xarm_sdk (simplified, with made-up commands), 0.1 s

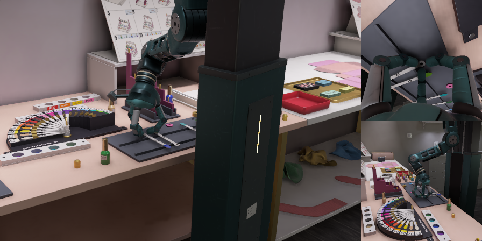R 216 -8 16, 0 0 -100, 30 -95 0, 20, tips 0 -18 136, 16 9 136, -16 9 136. Base. Camera -746 1039 564, 58 -74 -33, -78 -63 4
arm.set_servo_cartesian([216.0, -7.9, 16.0, 180.0, 0.0, 17.6])
arm.set_gripper_position(113)
arm.move_thumb(0.0, -18.0, 136.0)
arm.move_index(15.9, 9.2, 136.5)
arm.move_middle(-15.5, 9.0, 136.0)
base.move(0.0, 0.0, 0.0)

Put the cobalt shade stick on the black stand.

arm.set_servo_cartesian([215.9, -7.7, 15.6, 180.0, 0.0, 17.6])
arm.set_gripper_position(108)
arm.move_thumb(0.0, -17.3, 136.0)
arm.move_index(14.9, 8.6, 136.5)
arm.move_middle(-15.5, 8.6, 135.9)
base.move(0.1, 0.0, 0.0)
